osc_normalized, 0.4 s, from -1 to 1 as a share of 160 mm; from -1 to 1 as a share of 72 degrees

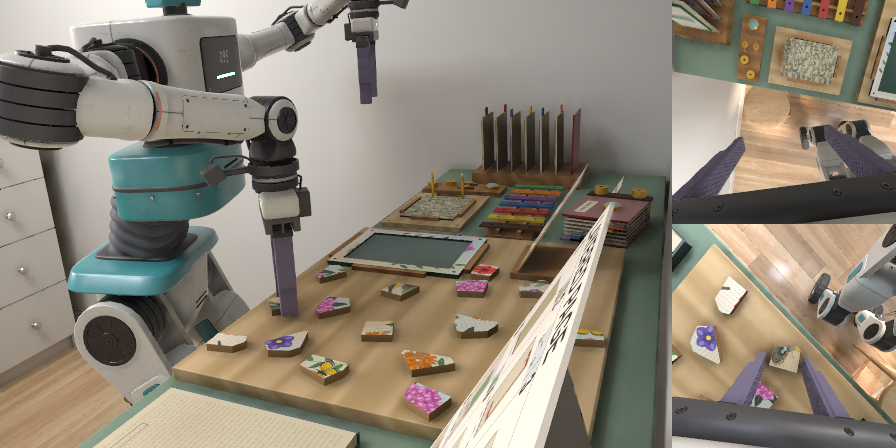R 298 -297 836, 0 0 -100, -32 95 0, 58. L 370 328 1054, 0 0 -100, 0 -100 0, 128. Base. Camera 518 -1116 1203, -16 94 -30, 99 15 -7

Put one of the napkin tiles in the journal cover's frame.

[0.000, 0.000, 0.021, 0.000, 0.000, 0.000, 0.46, 0.000, 0.000, 0.000, 0.000, 0.000, 0.000, -1.00, 0.000, 0.000, 0.000]
